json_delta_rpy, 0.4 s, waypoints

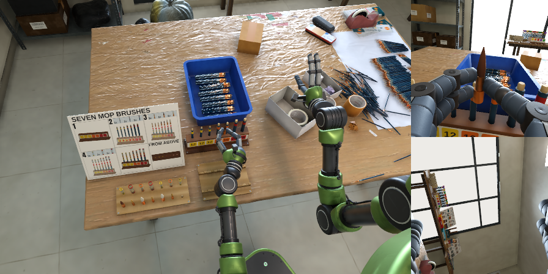R 598 -462 1159, 88 -41 26, -23 11 97, 126, tips 0 -75 146, 12 74 147, -12 74 147. L 635 -144 948, 95 -32 0, -32 -95 0, 6, tips 0 12 145, 12 -10 146, -12 -12 147. Base. Camera 195 296 1912, 41 -32 -85, -57 -82 3

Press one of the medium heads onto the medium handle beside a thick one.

{"right": {"position": {"x": 0.1, "y": -0.1, "z": 0.0}, "rotation": {"roll": -0.1, "pitch": -0.1, "yaw": 0.0}, "thumb": {"thumb_x": 0.0, "thumb_y": 0.1, "thumb_z": 0.0}, "index": {"index_x": 0.0, "index_y": -0.1, "index_z": 0.0}, "middle": {"middle_x": 0.0, "middle_y": -0.1, "middle_z": 0.0}}, "left": {"position": {"x": 35.9, "y": -47.2, "z": 1.8}, "rotation": {"roll": 0.1, "pitch": 0.2, "yaw": -0.4}, "grip": 0.00, "thumb": {"thumb_x": 0.0, "thumb_y": -8.5, "thumb_z": -3.2}, "index": {"index_x": 0.0, "index_y": 6.6, "index_z": -2.5}, "middle": {"middle_x": 0.0, "middle_y": 7.1, "middle_z": -2.7}}, "base": {"forward": -0.1, "left": 0.1, "turn_left": 0.0}}
